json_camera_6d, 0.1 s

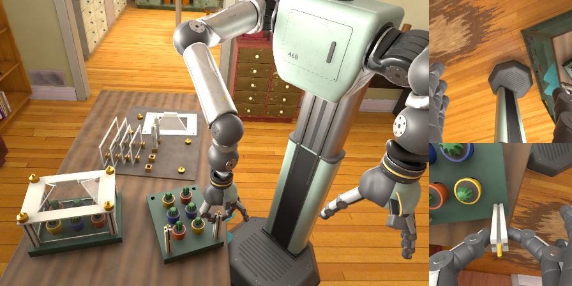R 12 219 893, -4 80 60, 95 -16 27, 13, tips 0 -17 143, 23 78 145, 0 13 145, -23 77 145. L 291 162 588, -6 78 62, -91 -30 29, 126, tips 0 76 145, 23 -74 147, 0 -74 147, -23 -74 147. Base. Camera 847, 6 -79 -61
{"right": {"position": [0.012, 0.219, 0.893], "rotation": [-0.314, -0.584, 0.748, 0.949, -0.161, 0.272], "gripper": 0.013, "thumb": [0.000, -0.017, 0.143], "index": [0.023, 0.078, 0.145], "middle": [0.000, 0.013, 0.145], "ring": [-0.023, 0.077, 0.145]}, "left": {"position": [0.291, 0.162, 0.588], "rotation": [-0.412, 0.544, -0.731, -0.909, -0.297, 0.291], "gripper": 0.126, "thumb": [0.000, 0.076, 0.145], "index": [0.023, -0.074, 0.147], "middle": [0.000, -0.074, 0.147], "ring": [-0.023, -0.074, 0.147]}, "base": [0.000, 0.000, 0.000]}

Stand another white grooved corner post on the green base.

{"right": {"position": [0.012, 0.219, 0.893], "rotation": [-0.314, -0.585, 0.748, 0.949, -0.161, 0.273], "gripper": 0.014, "thumb": [0.000, -0.019, 0.142], "index": [0.023, 0.077, 0.145], "middle": [0.000, 0.015, 0.144], "ring": [-0.023, 0.077, 0.145]}, "left": {"position": [0.291, 0.162, 0.588], "rotation": [-0.412, 0.544, -0.731, -0.909, -0.297, 0.292], "gripper": 0.126, "thumb": [0.000, 0.076, 0.145], "index": [0.023, -0.074, 0.147], "middle": [0.000, -0.074, 0.147], "ring": [-0.023, -0.074, 0.147]}, "base": [0.000, 0.000, 0.000]}
